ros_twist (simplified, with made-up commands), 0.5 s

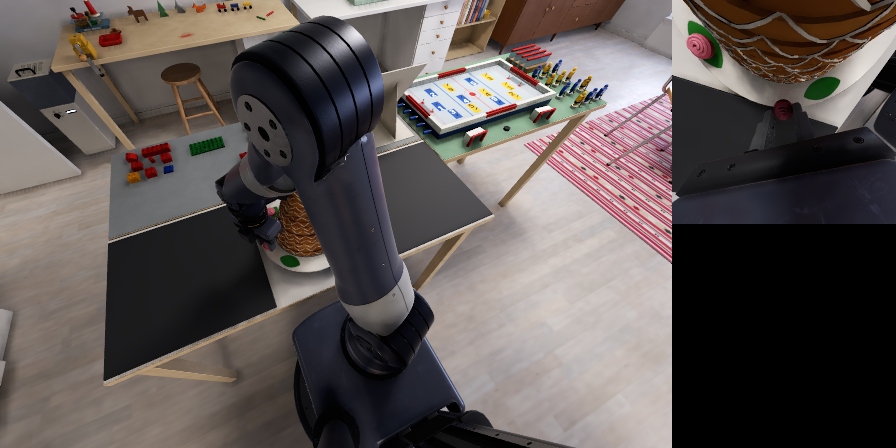R 382 163 87, -1 -1 -100, -80 -60 1, 27. Base. Camera 5 126 694, 50 -22 -84, -40 -92 0

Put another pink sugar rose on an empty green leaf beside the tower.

twist: {linear: {x: -0.089, y: -0.074, z: -0.019}, angular: {x: 0.01, y: 0.00, z: 0.34}}
gripper: {position: 0.024}
cmd_vel: {linear: {x: 0.000, y: 0.000}, angular: {z: 0.000}}
